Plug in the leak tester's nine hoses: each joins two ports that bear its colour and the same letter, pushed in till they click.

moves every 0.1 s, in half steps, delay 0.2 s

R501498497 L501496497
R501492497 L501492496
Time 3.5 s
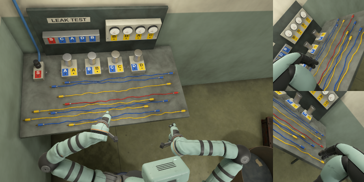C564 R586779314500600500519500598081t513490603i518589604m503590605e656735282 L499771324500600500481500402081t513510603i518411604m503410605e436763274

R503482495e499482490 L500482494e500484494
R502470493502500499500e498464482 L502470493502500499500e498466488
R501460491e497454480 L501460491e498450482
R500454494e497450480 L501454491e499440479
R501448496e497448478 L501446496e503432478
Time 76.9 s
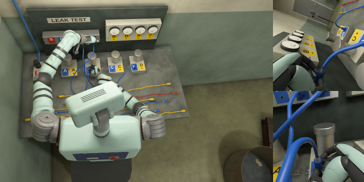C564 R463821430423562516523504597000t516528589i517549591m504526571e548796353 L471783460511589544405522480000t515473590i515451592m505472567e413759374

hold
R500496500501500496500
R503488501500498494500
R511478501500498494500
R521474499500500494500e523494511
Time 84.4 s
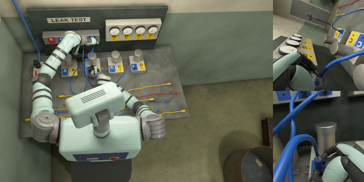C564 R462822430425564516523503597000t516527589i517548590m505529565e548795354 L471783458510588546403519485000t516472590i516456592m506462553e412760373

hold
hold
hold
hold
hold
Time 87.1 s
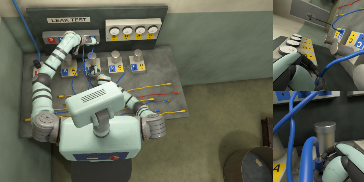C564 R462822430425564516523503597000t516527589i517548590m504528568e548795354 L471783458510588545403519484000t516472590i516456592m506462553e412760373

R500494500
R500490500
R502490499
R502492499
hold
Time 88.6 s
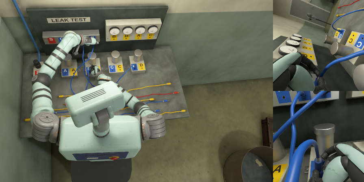C564 R463821429425564516523503597000t515527590i517548591m504529569e550795354 L471783458510588545403519484000t516472590i516456592m506462553e411760373

R500506500
R499504498
R501502497
hold
hold
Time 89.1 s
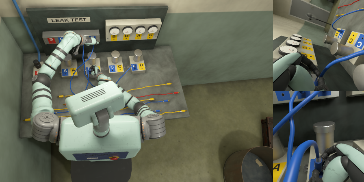C564 R463822429425564516523503597000t515527590i517548590m504529569e549795353 L471783458510588545403519484000t516472590i516456592m506462553e411760373

hold
hold
R499500498494504496500 Lt501484492i504515490
R498502501490508489500 Lt502479487i505519484
R496502501489508485500 Lt502478486i505520483
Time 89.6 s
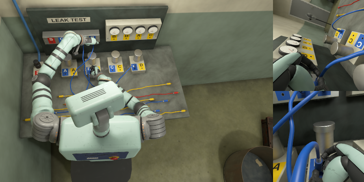C564 R463823429425564516523503597000t515527590i517548590m504529569e550795353 L471783458510588545403519484000t516472590i516456592m506462553e411760373

R498502501487508487500
R498504501491504492500 L499496503t502478486
R500508500497502497500
R500508500
hold
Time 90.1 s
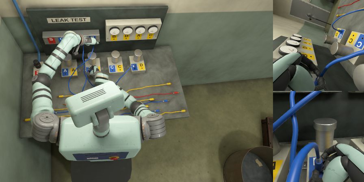C564 R463824429433573514530510595000t515527590i517548590m504529569e544794355 L471783458511588545403519485000t516471590i516456592m506462553e412760373

hold
hold
R501498497503498501500t500506497i500494497m500499499
R501492497505496503500t500502499i500498499m500500499
R502480499508494512500t500499500i500501500m500501500
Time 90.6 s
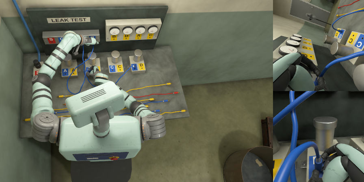C564 R463824429433573514530509595000t515527590i517548590m504529569e544794355 L471783458511588545403519485000t516471590i516456592m506462553e412760373

R504468499513492521500t500498500m500501501e534504499
R506460498517490526500t500498499i500501499m500500501e541506497
R505464496519490525500t500498499i500502499e536506494
R503476497512494517500t500498500i500504500m500502498
R502490499t500499501i499503501
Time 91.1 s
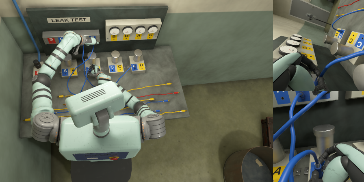C564 R463818429422560516522502597003t515524590i516550590m504529569e552796354 L471783458511588545403519485000t516471590i516456592m506462553e412760373

Rt500500501i499503501m501504497
Rm501505497
Ri499501500
Rt500504500i499497501m500503497
R502498499t500505500i500496501
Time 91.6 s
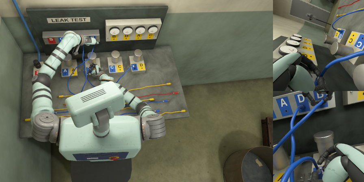C564 R463816429418555517521500598009t514523590i516555591m505534564e553796353 L471783458511588545403519485000t516471590i516456592m506462553e412760373

R503498501i500496500m500501499
Ri500495500
Rt500497500i501495500
Ri501495500
Ri501495500
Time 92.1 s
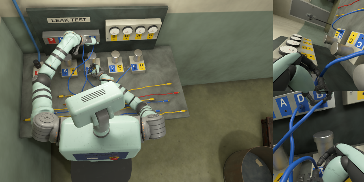C564 R464816429418555517521500598003t515527591i515550592m505536562e553796353 L471783458511588545403519485000t516471590i516456592m506462553e412760373

Rt500499500
Rt500504499i500497498m500500499
Rt500503500i500498499m500501500
Rt500501500i500499500
Rt501505498i501494497m500500499
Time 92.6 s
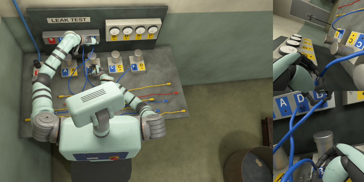C564 R464816429418555517521500598002t514526590i516544592m505537562e553796354 L471783458511588545403519485000t516471590i516456592m506462553e412760373

Rt501511495i502489493m500500497 Lt501480488i504519485
R501500502t502514493i503487491 Lt501482490i504517487
R501506502i503487491m500500497 L499498504t501483491i504516488
R501514502m500500497 L498498507
R503520503 L499500509t500484492i503515489
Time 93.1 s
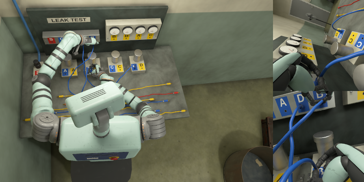C564 R464816429418555517521500598001t515526590i516544592m505537559e553796354 L471783458511588545403519485000t516471590i516456592m506462553e412760373

R504526505i503487491m500500497 L498502511t500485492i503515490
R504528505 Li503514490
L498502511
R505522503m500500498
R504516501 L499500509t500486493
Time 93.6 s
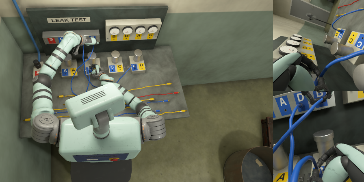C564 R463817430418554517520499598000t516527589i516543591m505537555e552795354 L471783458511588546403520485000t516472590i516456592m506462553e413760373

R504512499 L498498507
R504506499 L499498504
hold
R504506499
L499496503
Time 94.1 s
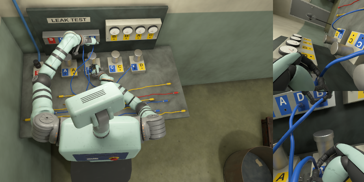C564 R463817430418555517520500598000t515527589i516543591m506537554e553796354 L471783458511588546403519485000t516472590i516456592m506462553e412760373

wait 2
Rt500512495i502489493
Rt500506498i501498497m500500502
R501504497t499499501i499508500m500499507
R502504499t499496501i498512500m500500508
Ri498512501m500500506
Rt498495502i498507501
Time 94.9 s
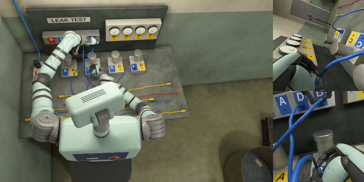C564 R463817430418555517520500598001t516528589i516545591m506537556e553796353 L471783458510588545403519485000t516472590i516456592m506462553e412760373

Ri499502501
Rt497497502i500499500
R501500497
R501494497t499500500
R501492497
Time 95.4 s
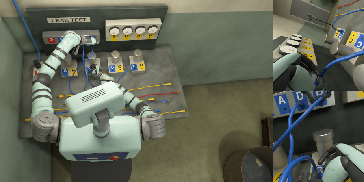C564 R464817430418555517521500598011t514522591i514556592m506537562e553796353 L471783458510588545403519485000t516472590i516456592m506462553e412760373

R499490496t501502499
hold
hold
hold
R502498499t500504500i500495500
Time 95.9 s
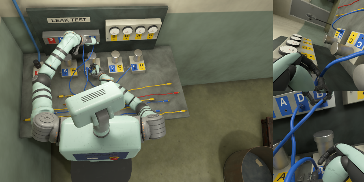C564 R463816429418555517521500598010t514524590i514555592m506537562e553796353 L471783458510588545403519485000t516472590i516456592m506462553e412760373

R504498501501500502500i501495500
Ri501495500
Rt500502500i501495500
R500498500t500497500i500495500
Ri500495500
Ri500495500
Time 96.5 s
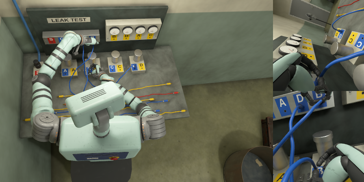C564 R464816429418554517521500598003t515527591i516548592m506537562e553796353 L471783458510588545403519485000t516472590i516456592m506462553e412760373

Ri501495499
Ri500497499
Rt500504499i500497498
Rt501508497i502493495m500500498
Rt501512494i502489492m500500497
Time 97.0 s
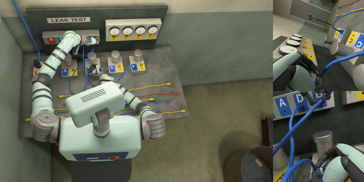C564 R464816429418554517521500598004t514524591i516544592m506537562e553796353 L471783458510588545403519485000t516472590i516456592m506462553e412760373

R500498500t502514494i503487491
R501500502m500500497 L499498504
R501510502t502514493 L498500507
R503520503i503486490m500500497 L497500510
R504526505 L498502513
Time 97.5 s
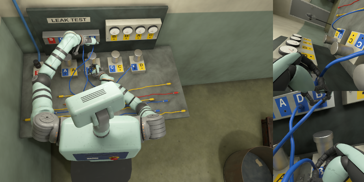C564 R464816429418554517521500598001t515526590i516543592m506537559e553796353 L471783458510588545403519485000t516472590i516456592m506462553e412760373

R504530505 L496504514
Rm500500498
hold
hold
R504514499m500501498 L498502511
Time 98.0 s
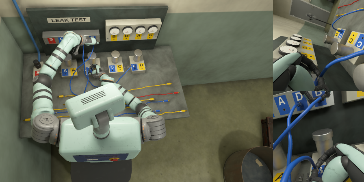C564 R464818430417554518520499598001t517526590i516543592m506537555e552796353 L471783458511588546403520485000t516472590i516456591m506462553e413760373

R501506497 L497500510
R501500497 L498498507
R501496497e508498504 L499496504
Re506496504
hold
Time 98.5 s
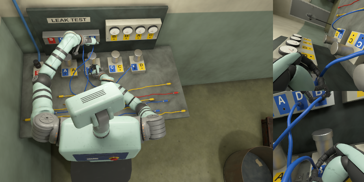C564 R464818430418555517521500598002t517527591i516544592m506538553e553796353 L471783458511588546403519485000t516472590i516456592m506462553e412760373

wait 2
R501496497t500513493i503488491 L499496503t500488495i502511493
R503494497t499506497i501498496m500499504 Lt499495498i500501497m500501504
R515488495t498497500i499510499m500500505 L498496501t498504501i498490500m500499506
R533480491t498494500i498514499m500499508 L500492500t498508502i498486500m500501508
R551466487t499492501i498514501 L502490499t498510502i498486500
